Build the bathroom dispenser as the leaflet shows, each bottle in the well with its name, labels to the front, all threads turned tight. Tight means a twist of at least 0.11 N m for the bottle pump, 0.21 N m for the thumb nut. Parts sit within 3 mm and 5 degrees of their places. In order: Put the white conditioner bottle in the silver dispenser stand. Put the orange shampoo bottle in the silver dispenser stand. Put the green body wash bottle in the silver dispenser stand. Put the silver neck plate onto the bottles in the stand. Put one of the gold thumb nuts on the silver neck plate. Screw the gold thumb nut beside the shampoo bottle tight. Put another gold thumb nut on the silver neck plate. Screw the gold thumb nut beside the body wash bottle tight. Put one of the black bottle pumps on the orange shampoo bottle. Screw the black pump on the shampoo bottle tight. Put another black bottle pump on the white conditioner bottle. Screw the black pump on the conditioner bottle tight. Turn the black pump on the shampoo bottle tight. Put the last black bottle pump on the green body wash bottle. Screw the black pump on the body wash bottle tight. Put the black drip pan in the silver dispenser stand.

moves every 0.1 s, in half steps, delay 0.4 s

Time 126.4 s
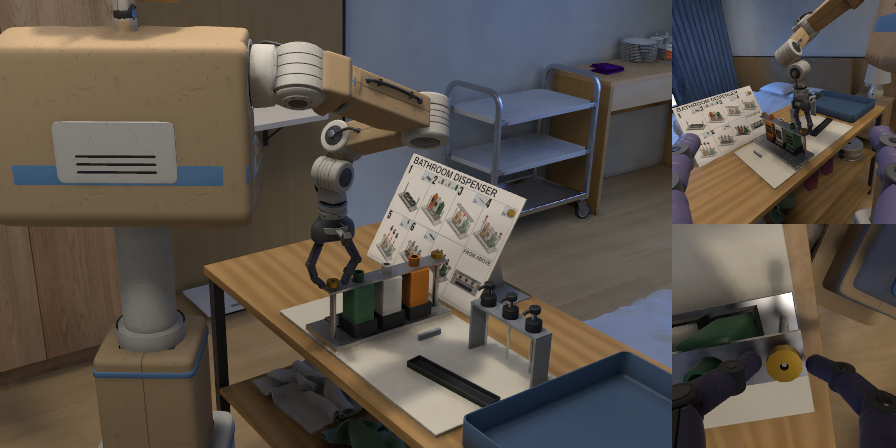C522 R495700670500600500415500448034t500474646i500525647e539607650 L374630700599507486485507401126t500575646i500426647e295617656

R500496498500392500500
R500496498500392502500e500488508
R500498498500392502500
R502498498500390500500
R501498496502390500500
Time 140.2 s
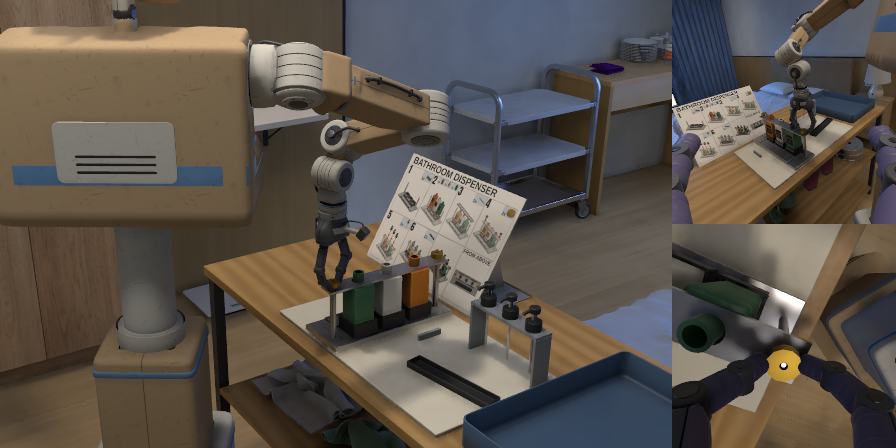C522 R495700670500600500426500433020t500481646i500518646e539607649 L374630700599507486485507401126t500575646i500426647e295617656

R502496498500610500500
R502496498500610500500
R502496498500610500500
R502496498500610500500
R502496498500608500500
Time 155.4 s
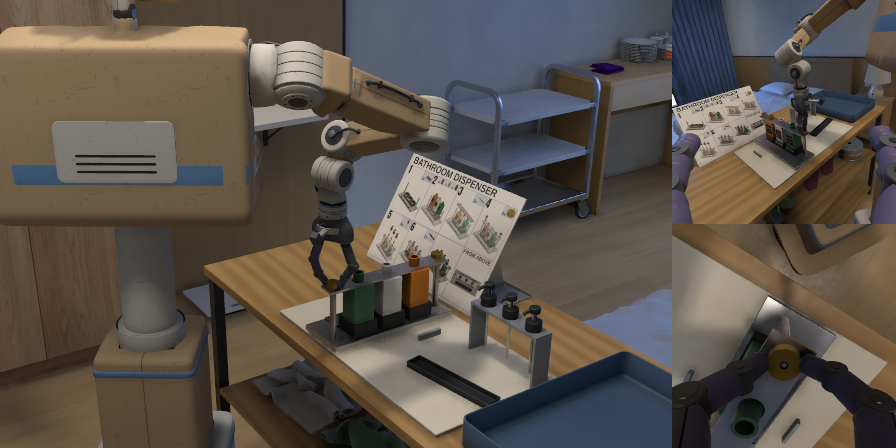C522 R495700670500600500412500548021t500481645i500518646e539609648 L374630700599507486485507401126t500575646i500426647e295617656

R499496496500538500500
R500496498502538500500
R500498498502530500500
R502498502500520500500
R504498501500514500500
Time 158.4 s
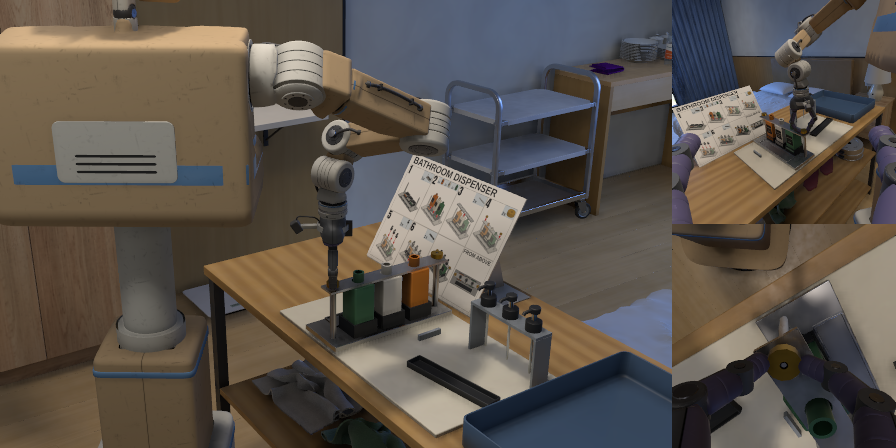C522 R495700670500600500497500600021t500481645i500518646e539611647 L374630700599507486485507401126t500575646i500426647e295617656

Rt500506498i500490497
R500496498t500499500i500501500
Rt500497500i500502500
Rt500496500i500504500
hold
hold
Rt500499500i500502500
Rt500499500i500502500
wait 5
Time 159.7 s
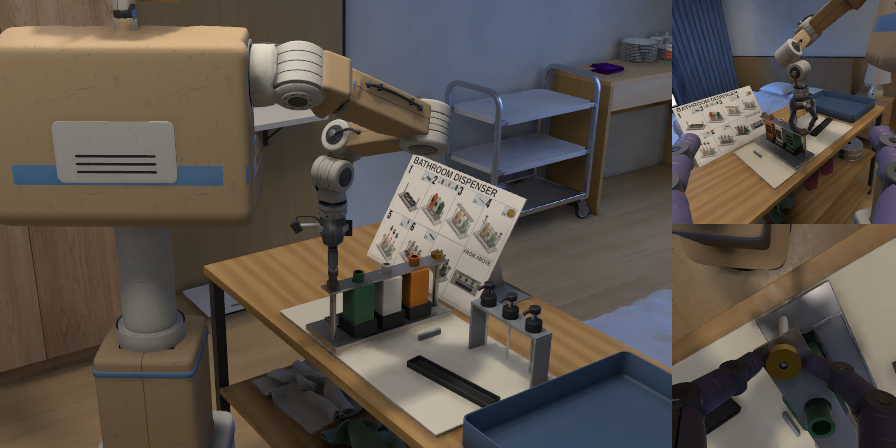C522 R495700670500600500498500600033t500475646i500525646e539610647 L374630700599507486485507401126t500575646i500426647e295617656

hold
R502500498
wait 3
R500482498500496500500t500493500i500506500e502488508
R502468498500492500500e505474513
R512458497500486500500t500495500e513462511
R528456496500478500500e520454500
R554456496500472498500e533442482
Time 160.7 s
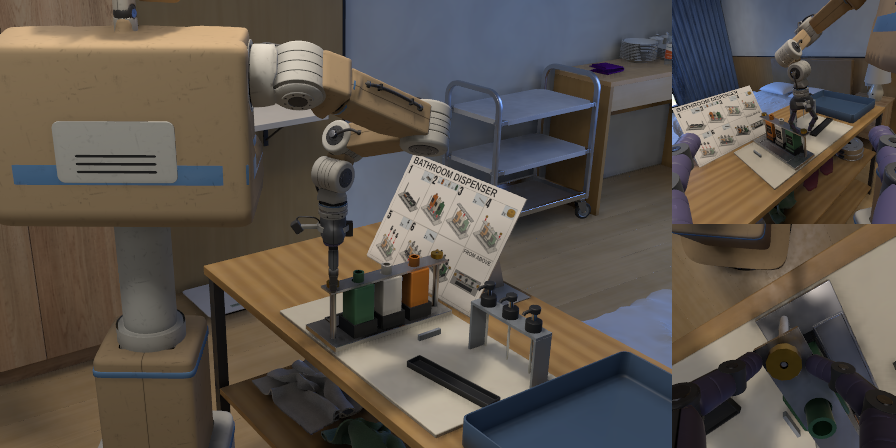C522 R495699670500600500497500600036t500474646i500526647e539610647 L374630700599507486485507401126t500575646i500426647e295617656

R581462494500466498500e542440458
R601474492500466500500e543448435
R610482490500468500500
R616488488500468500500
R616492488500468500500
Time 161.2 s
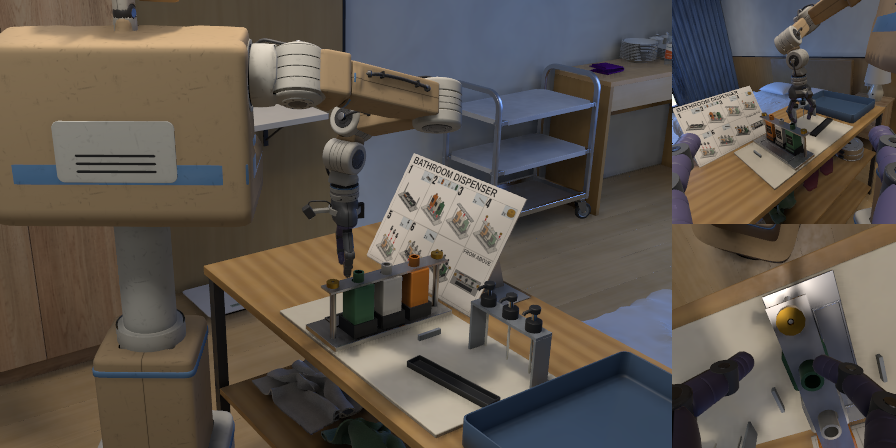C522 R506688669501600500476500597045t500469646i500530647e546597643 L374630700599507486485507401126t500575646i500426647e295617656

R614494487500468500500
R615496484500468500500
R613498483500468500500
R615500483502468500500
R615500481502466498500
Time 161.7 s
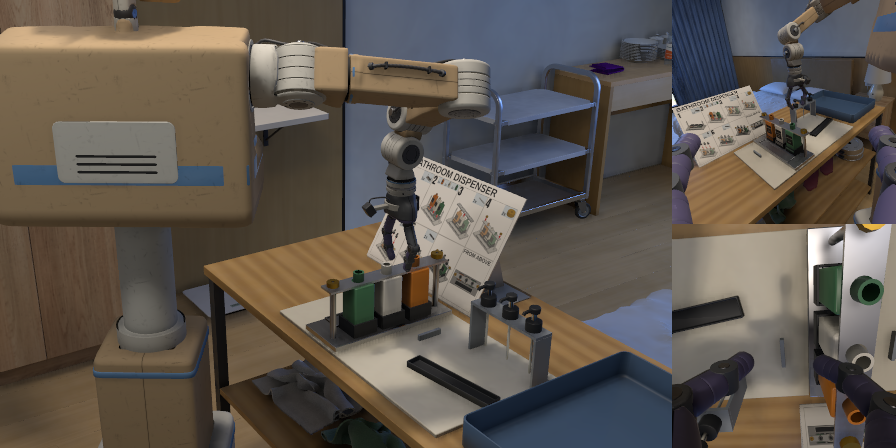C522 R536686667500600500449500586046t500469646i500531647e554586625 L375630700599507486485507401126t500575646i500426647e295617656

R609502482500464498500
R592502488500462498500
R570506491500464498500
R541508493500470498500
R520506496502478498500
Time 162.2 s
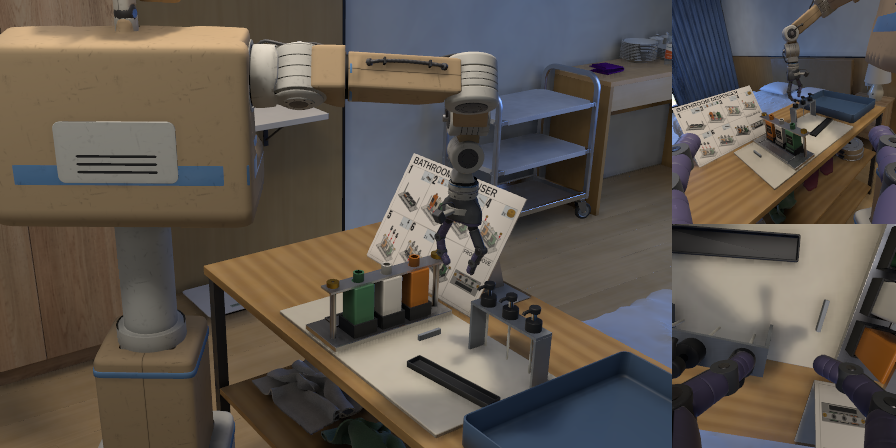C522 R566687662499600500426500568046t500469646i500531647e555584620 L375630700599507486486507401126t500575646i500426647e295617656

R505502497502488498500
hold
hold
R498498498500500500500
hold
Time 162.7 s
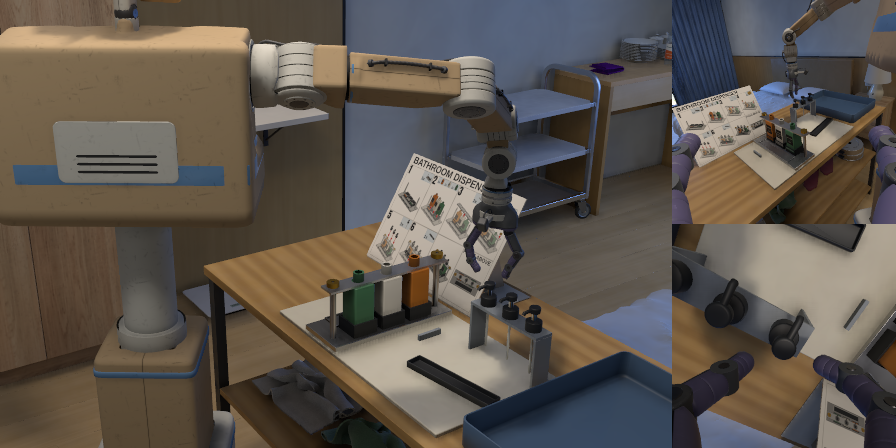C522 R577689661500600500413500549046t500469646i500531647e554586623 L375630700599507486485507401126t500575646i500426647e295617656

hold
hold
hold
R495494497
hold
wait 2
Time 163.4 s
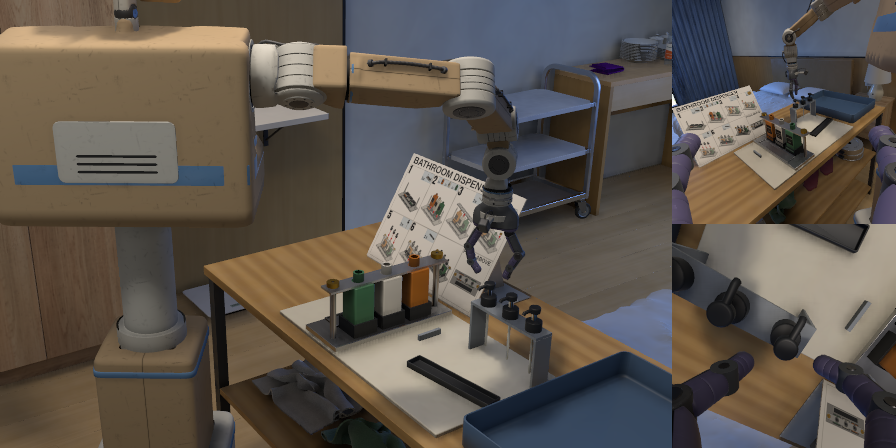C522 R577689661500600500412500548046t500469646i500531647e554586623 L375630700599507486485507401126t500575646i500426647e295617656

R498518498
R498542498
R495556497
R497554497
R497548497
R497534497
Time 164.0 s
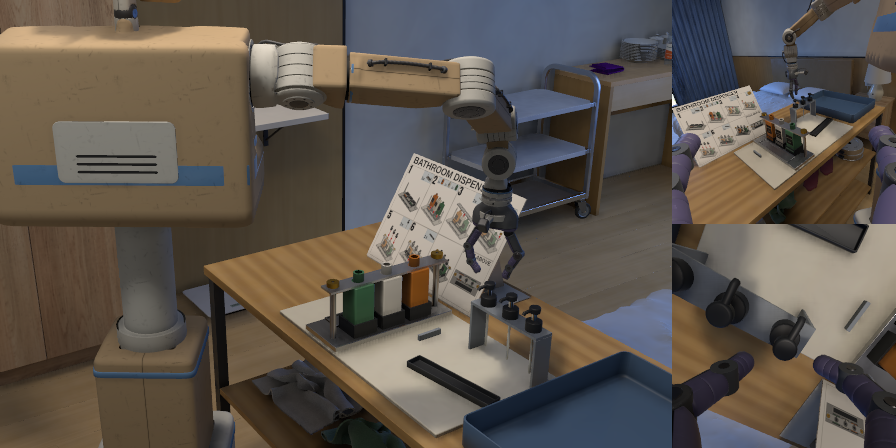C522 R577692661500600500412500548046t500469646i500531647e553588625 L375630700599507486485507401126t500575646i500426647e295617656

R497518497
hold
R498498498
hold
Rt500505500i500495500
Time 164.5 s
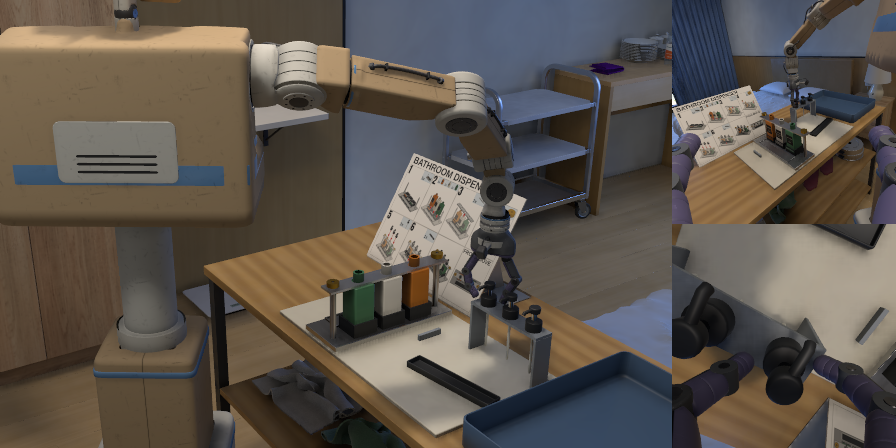C522 R576705661500600500412500548046t500469646i500531647e551596630 L375630700599507486485507401126t500575646i500426647e295617656

hold
Ri500495500
Rt500504500i500495500
Rt500504500i500495500
Rt500504500i500495500
Rt500501500i500499500
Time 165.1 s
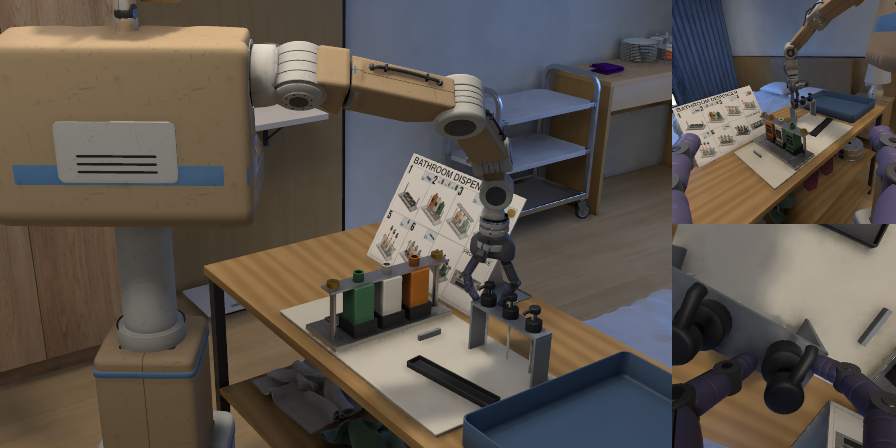C522 R576705661500600500412500548037t500473646i500527647e551596630 L375630700599507486485507401126t500575646i500426647e295617656

Rt500507498i500489497
Rt500514495i500478492
Rt500519492i500471487
R498492498i500473488
R498478498t500520493i500472488
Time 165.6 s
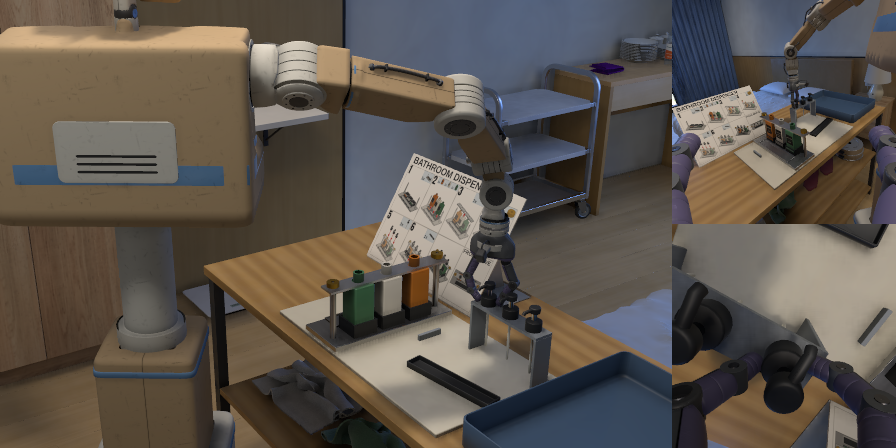C522 R576705661500600500413500548030t500476646i500523647e551596630 L375630700599507486485507401126t500575646i500426647e295617656

R497458497t500519493
R497432497
R500410498
R499406496
R497412497
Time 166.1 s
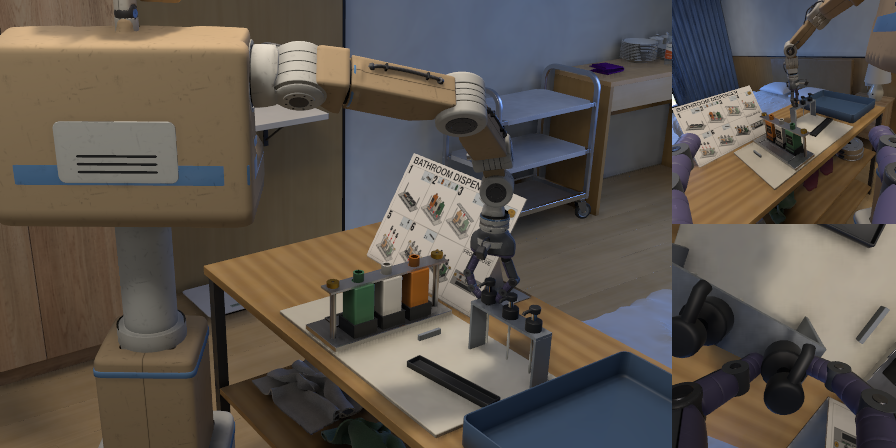C522 R576703661500600500413500548027t500478645i500521646e552595629 L375630700599507486485507401126t500575646i500426647e295617656

R496432499500504500500
R497450503500508502500
R497464507498516502500
R497472513498524500500
R491476523500532500500
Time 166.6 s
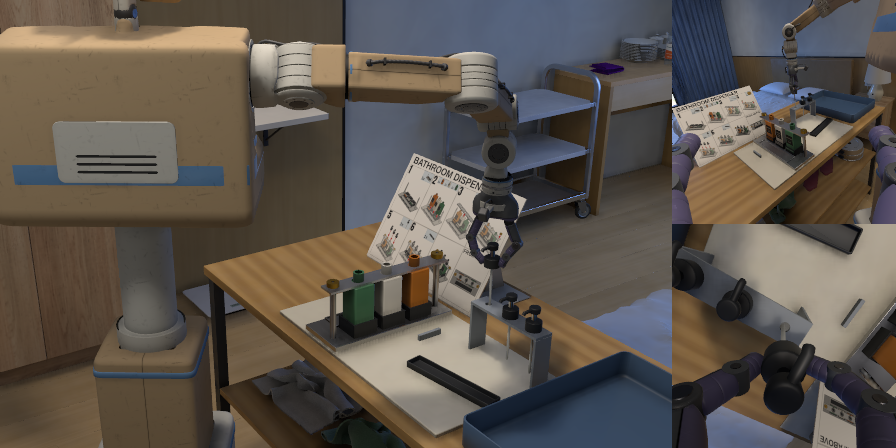C522 R576680661501600501413500549027t500478645i500521646e555582619 L375630700599507486485507401126t500575646i500426647e295617656

R489480531500536500500
R487482542500538500500
R484488547500538500500
R479490554500538500500
R475494555500538500500
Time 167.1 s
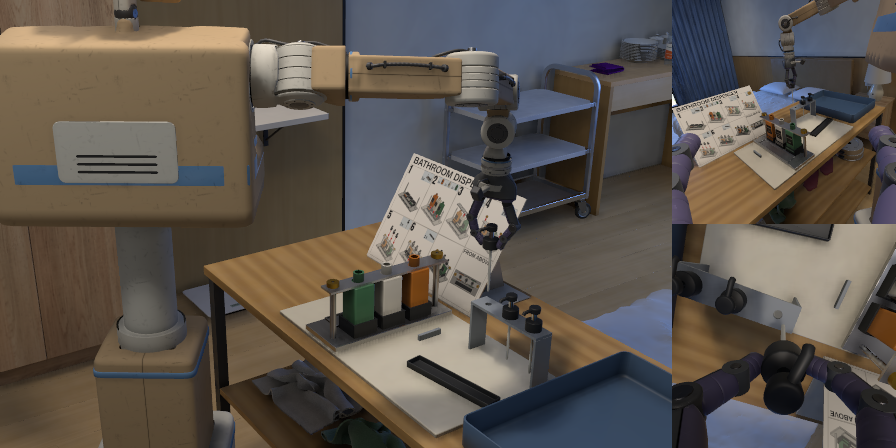C522 R575673666500600500427500568027t500478645i500521646e554582622 L375630700599507486485507401126t500575646i500426647e295617656

R466496559500538500500e484508559
R459496556500538498500e482510555
R453492554500538498500e480510549
R441494546500540500500e483506543
R433490542502538500500e487496536
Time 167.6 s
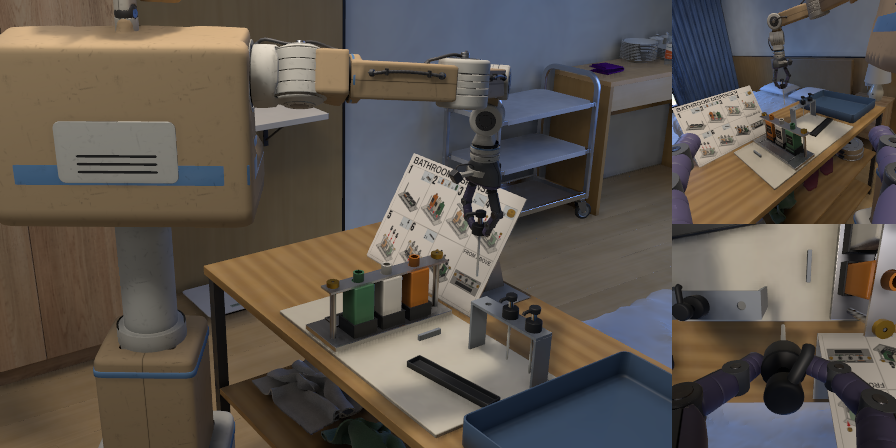C522 R570672680499600500454500589027t500478645i500521646e552586634 L375630700599507486486507401126t500575646i500426647e295617656

R430484536502538500500e489488533
R431482530500540500500e487486532
R437480522500538500500e488486529
R444482517500540500500e489484523
R456484512500540502500e490486521
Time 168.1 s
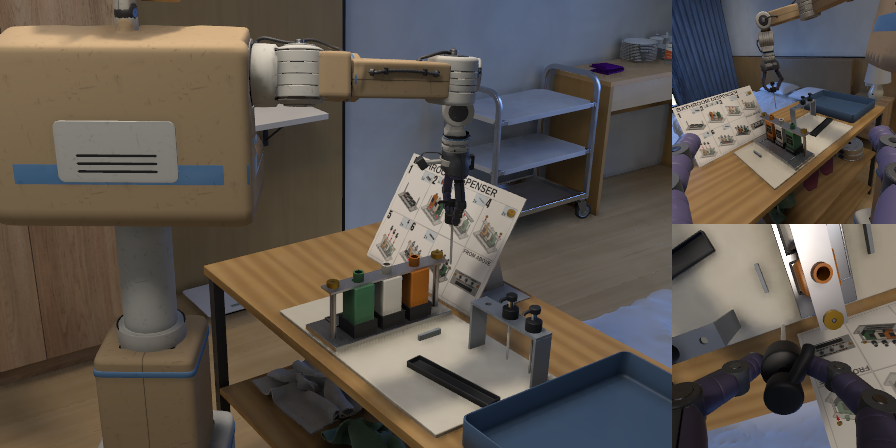C522 R555671693500600500488500599027t500478645i500521646e548586643 L375630700599507486485507401126t500575646i500426647e295617656

R465490508500540502500e491484523
R472494504500538502500e492484518
R482498502500536500500e493486514 Le503498505
R488500501500532500500e495494513
R494500499500524500500e494494510
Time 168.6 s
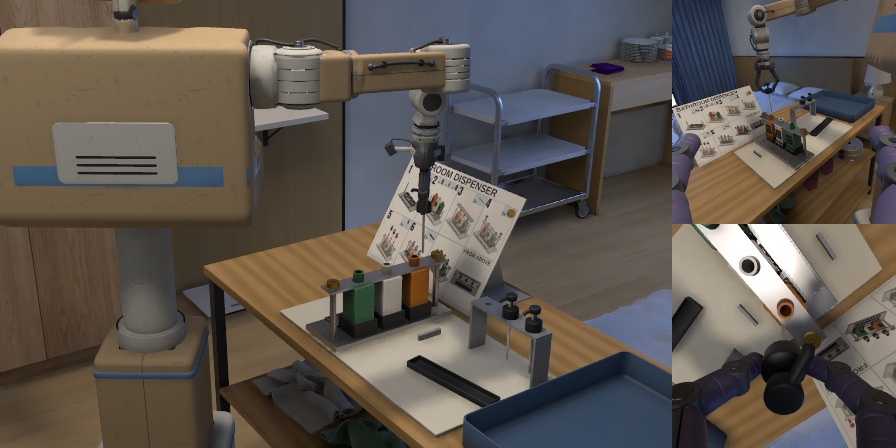C522 R543667698500600500523500597027t500478645i500521646e546582648 L374630700599507486485507401126t500575646i500426647e295617656

R495498497500516500500
R499498496500508500500
R499498496
hold
hold
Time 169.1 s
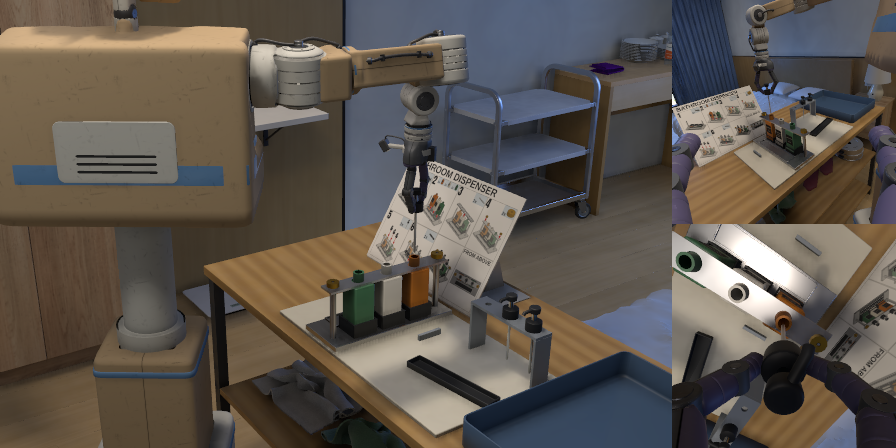C522 R540668699500600500546500589027t500478645i500521646e545579650 L374630700599507486485507401126t500575646i500426647e295617656

R497510497502494498500
R497526497502486498500
R497548497502480498500
R500564498500476500500
R500574498500480500500
R500578498502484500500
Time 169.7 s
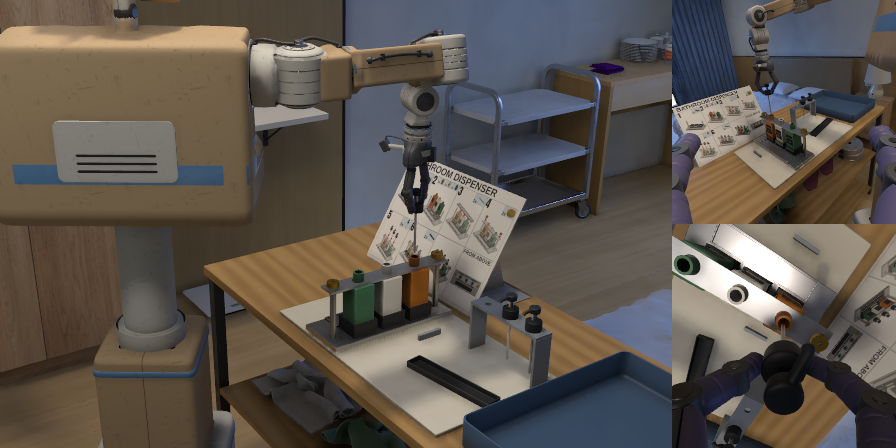C522 R540670699501600500545499589027t500478645i500521646e545580650 L374630700599507486485507401126t500575646i500426647e295617656

R497568497
R497550497
R497524497
R499506496
hold
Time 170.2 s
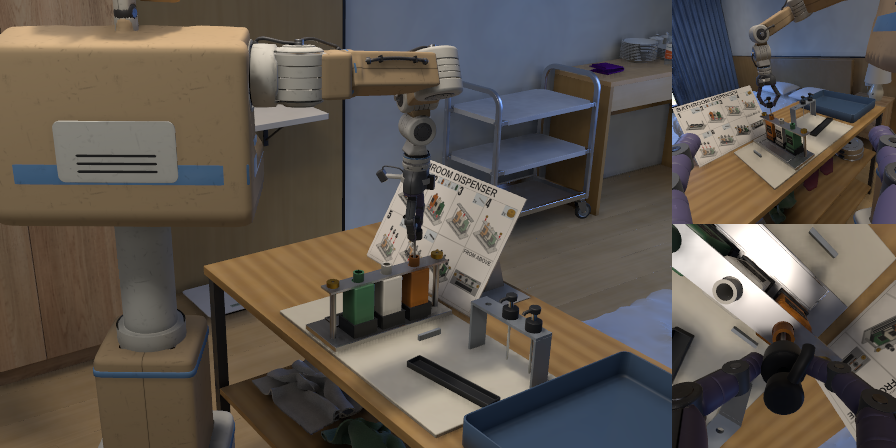C522 R540688699501600500529500596027t500478645i500521646e542589654 L375630701599507486485507401126t500575646i500426647e295617656

hold
R498496498
R498498498500506500500
R498500498500514500500e492498512
R498502498500518498500
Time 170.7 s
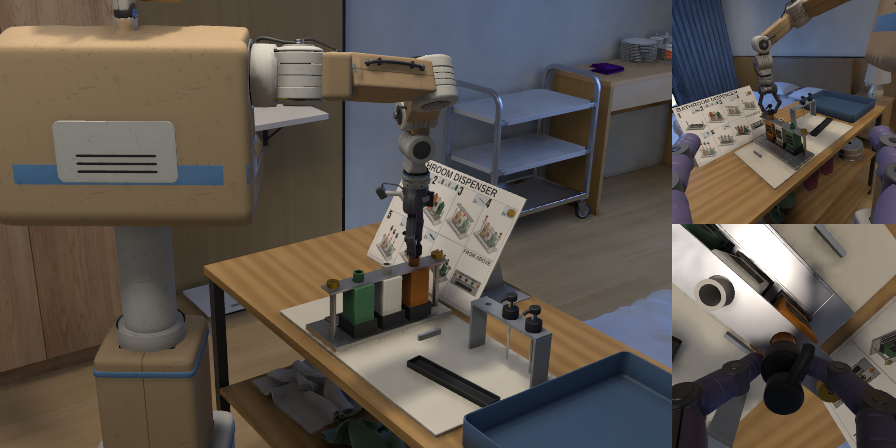C522 R540693699501600501529499596027t500478645i500521646e541591654 L374630700599507486485507401126t500575646i500426647e295617656

R498502498500518498500
R499506496500514500500
R500506498
R500506498500504500500
R499506496
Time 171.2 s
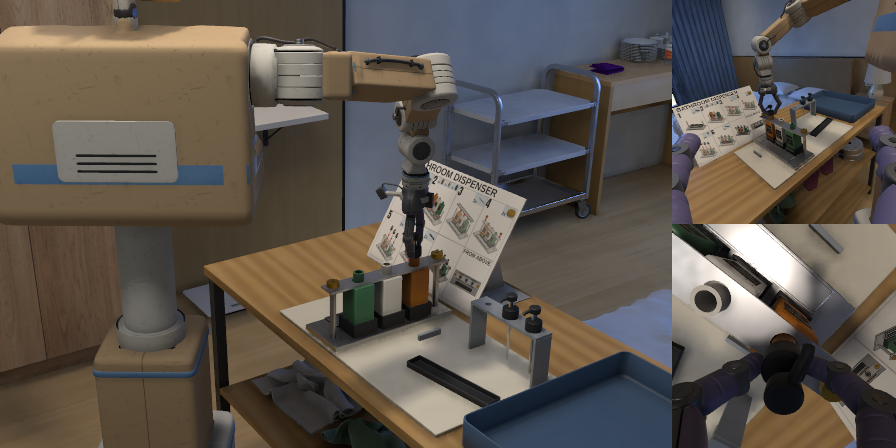C522 R540694699502600500538499593027t500478645i500521646e540591656 L374630700599507486485507401126t500575646i500426647e295617656

R497506497
R500506498
hold
hold
hold
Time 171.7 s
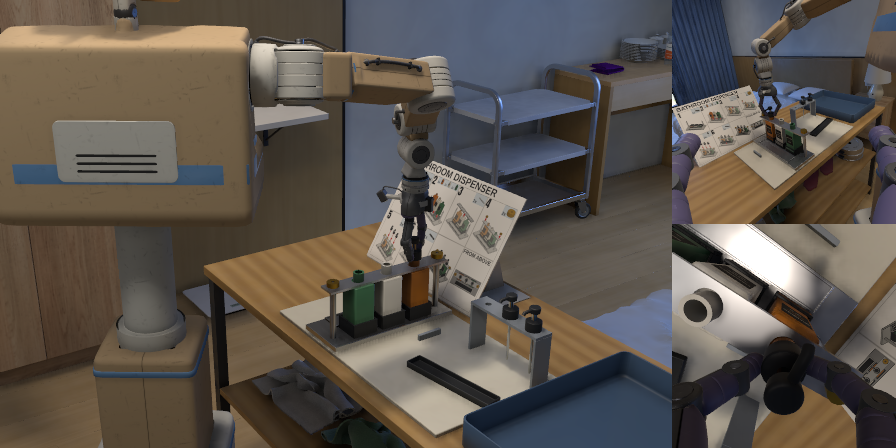C522 R540697699502600500543500590027t500478645i500521646e540593656 L374630700599507486485507401126t500575646i500426647e295617656

Rt500510497i500485495
Rt500501500i500499500
Rt500498500i500502500
Rt500496500i500504500
Rt500490500i500511500
R497498497t500483500i500517500
Rt500488500i500513500
hold
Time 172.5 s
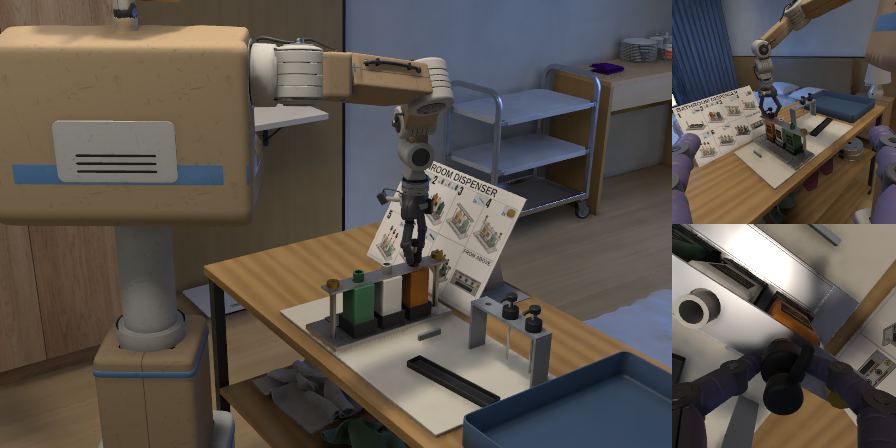C522 R540698699502600500543499590031t500475646i500523646e539593656 L374630700599507486485507401126t500575646i500426647e295617656

hold
hold
hold
hold
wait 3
R499494496500500502500
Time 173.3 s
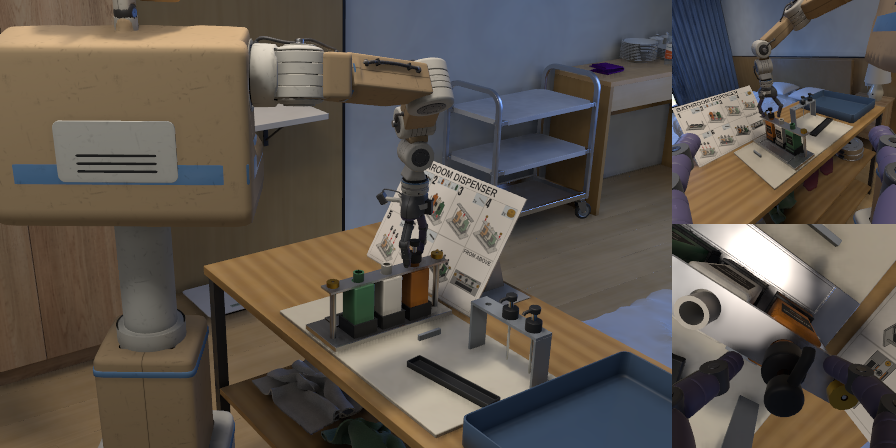C522 R540698699502600500543499590062t500460646i500539646e539593656 L374630700599507486485507401126t500575646i500426647e295617656

R499494496501476504500
R500496498500434502500
R500496498500402500500
R500496498500392500500
R499496496500390500500e493488516
R497496497500390500500
R498496498500388500500
R498496498500390500500e494498508
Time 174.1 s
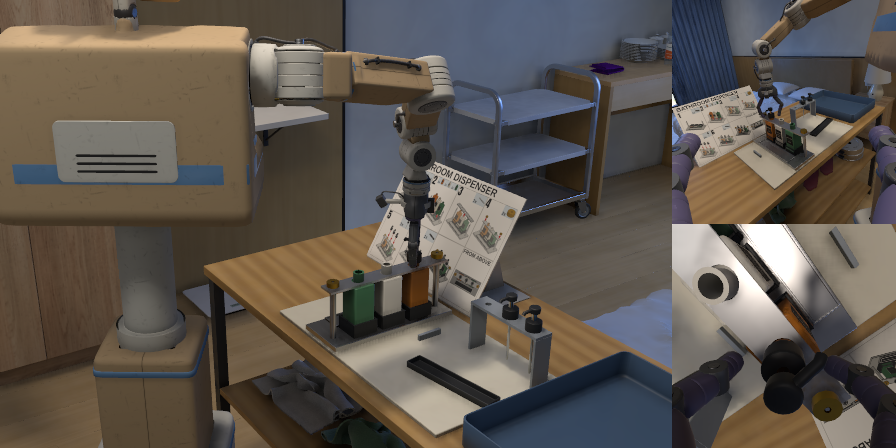C522 R540698699500600500495500600062t500460646i500539646e540592657 L374630700599507486485507401126t500575646i500426647e295617656

R499496496500390500500
R499498496500390500500e497506503
R498498498500390500500
R499496496500392500500e495504507
R498496498500388500500
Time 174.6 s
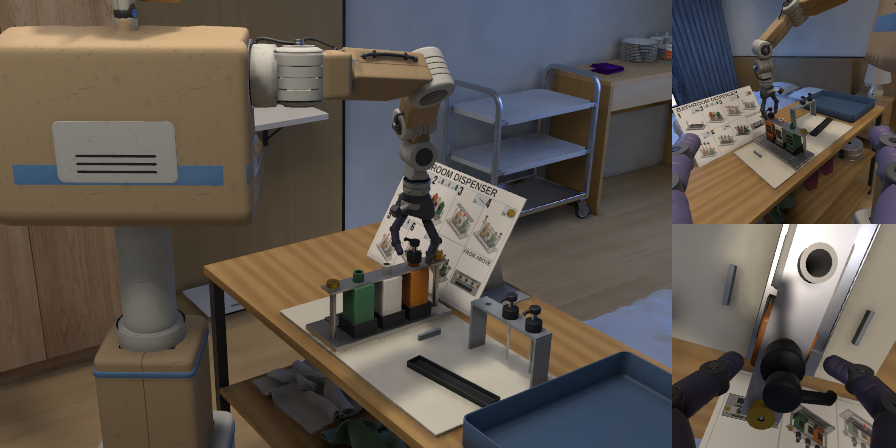C522 R540697699500600500413500550062t500460646i500539646e539589658 L374630700599507486485507401126t500575646i500426647e295617656

R500496498502392500500e497502505
R500496498502392500500e498504502
R499496494500390500500
R497498497500414500500e496506501
R498496498500456500500
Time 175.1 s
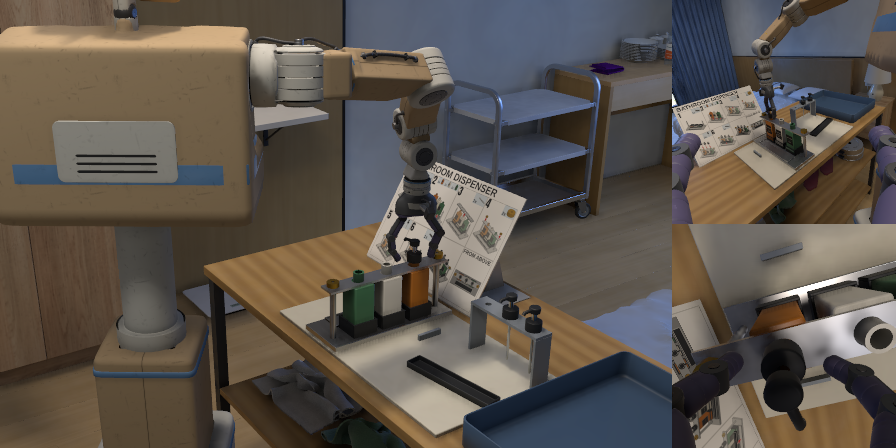C522 R540698699499600500411499455062t500460646i500539646e539589659 L374630700599507486485507401126t500575646i500426647e295617656

hold
hold
hold
hold
Rt500505500i500495500
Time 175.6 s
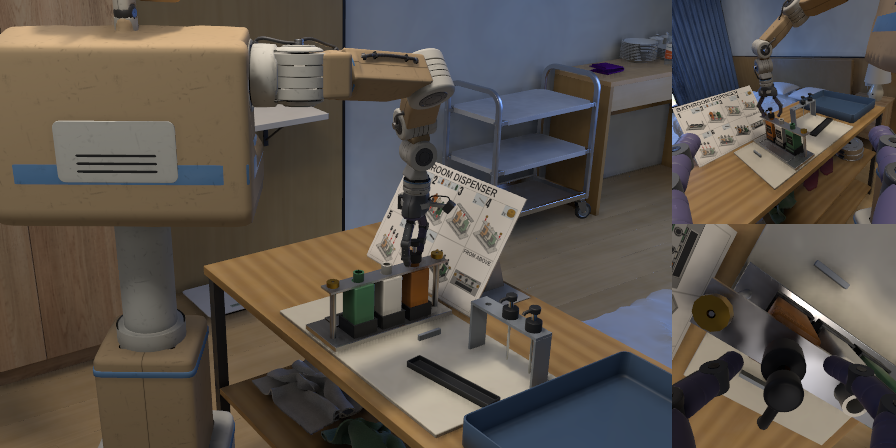C522 R540697699499600500460499408062t500460646i500539646e539590658 L374630700599507486485507401126t500575646i500426647e295617656

hold
Rt500505500i500495500
Rt500505500i500495500
Rt500505500i500495500
Rt500504500i500495500
Rt500504500i500495500
Rt500504500i500495500
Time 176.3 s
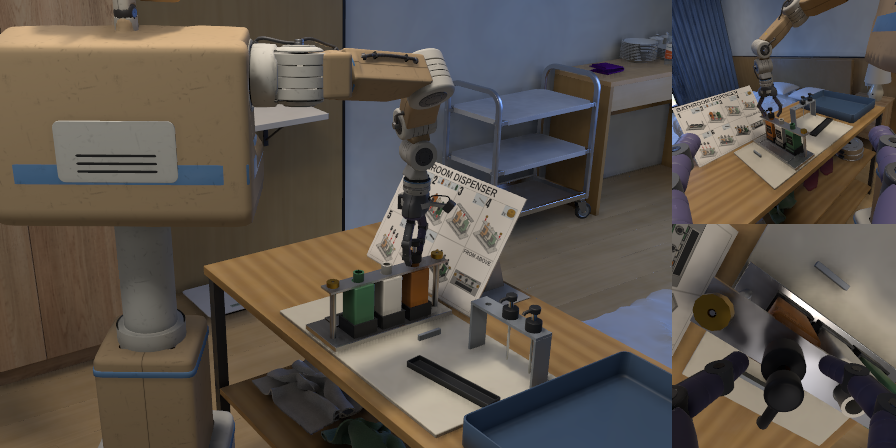C522 R540697699500600500460499408052t500465646i500534647e539590658 L374630700599507486485507401126t500575646i500426647e295617656

Rt500504500i500495500
Rt500504500i500495500
Rt500504500i500495500
Rt500504500i500495500
Rt500499500i500499500
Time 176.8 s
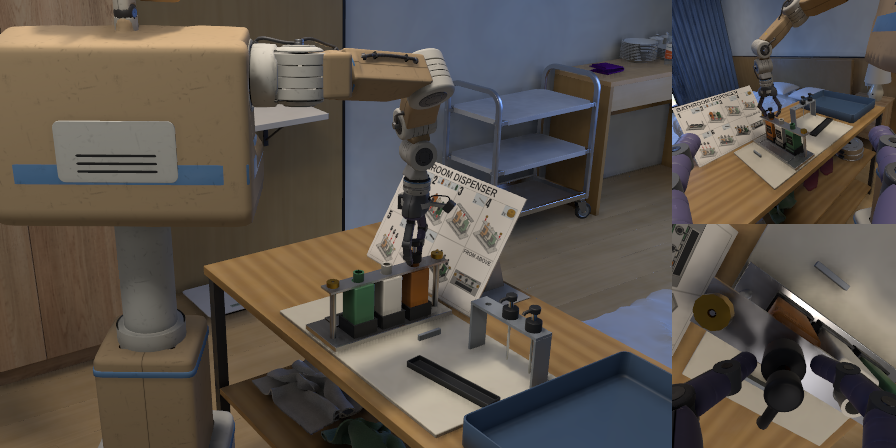C522 R540697699500600500460499408038t500472646i500527647e539590658 L374630700599507486485507401126t500575646i500426647e295617656

Rt500506498i500490497
Rt500514495i500479492
R500498498t500520493i500472488
R500496498502506500500
R500496498502542500500t500519493i500472488
R500496498500582500500
R499496496500602500500
